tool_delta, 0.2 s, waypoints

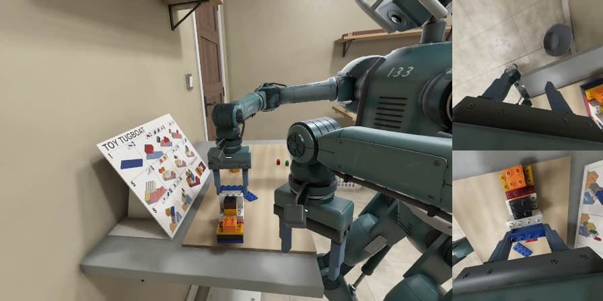R -6 308 559, -1 100 0, -99 -1 10, 63. L 120 309 309, 0 100 -1, -69 1 72, 76. Base. Camera 401, -2 32 95, 100 7 0

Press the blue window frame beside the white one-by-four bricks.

R502500501500501500489 L500500500500500500500 B500500500
